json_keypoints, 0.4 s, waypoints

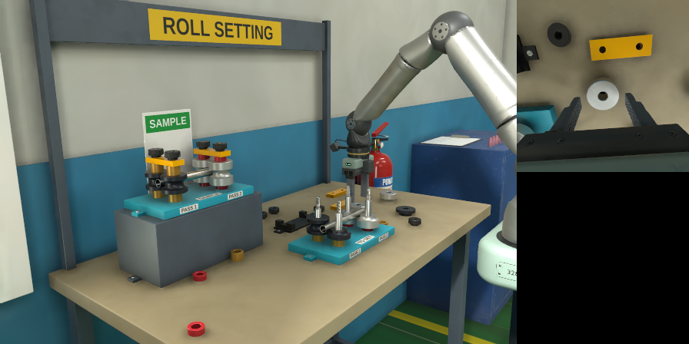R -73 -509 907, 0 0 -100, -100 -1 0, 69. Base. Camera 1135 193 1272, -72 -66 -20, -67 74 -3
{"arm": {"points": [-73.2, -509.4, 1026.8, -29.0, -509.0, 906.8, -117.6, -509.5, 906.9]}, "base": [0.0, 0.0, 0.000]}

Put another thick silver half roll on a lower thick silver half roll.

{"arm": {"points": [-72.8, -509.2, 999.2, -28.7, -509.3, 879.2, -117.3, -509.1, 879.3]}, "base": [-0.1, 0.0, 0.000]}
